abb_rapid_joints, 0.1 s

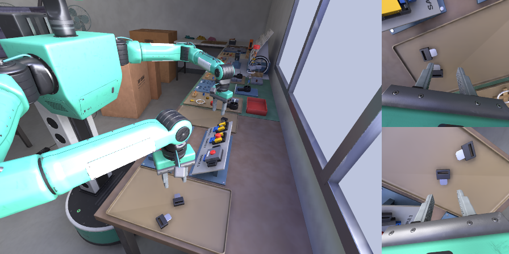R joints 82 48 -85 103 -96 90 105, 583 -239 75, 0 0 -100, -77 -64 0, 48. L joints 86 45 -89 91 87 -88 -73, 639 260 75, -1 0 -100, -87 50 1, 48. Torso joints 565. Base. Camera 720 -558 521, -23 79 -57, 96 29 3
T_ROB_R: MoveAbsJ [81.7,47.5,-84.9,103.1,-95.8,90.3,105.4], vmax, fine, tool0;
T_ROB_R: g_MoveTo 48.1;
T_ROB_L: MoveAbsJ [85.6,44.5,-89.4,91.3,87.1,-87.7,-73.3], vmax, fine, tool0;
T_ROB_L: g_MoveTo 48.1;
Set_torso [565.4];
Set_base [0.0,0.0,0.0];

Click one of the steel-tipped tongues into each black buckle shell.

T_ROB_R: MoveAbsJ [80.8,48.5,-85.6,99.3,-96.4,88.6,107.5], vmax, fine, tool0;
T_ROB_L: MoveAbsJ [84.5,44.0,-89.1,84.4,86.4,-86.5,-71.0], vmax, fine, tool0;
Set_base [0.0,0.1,0.0];
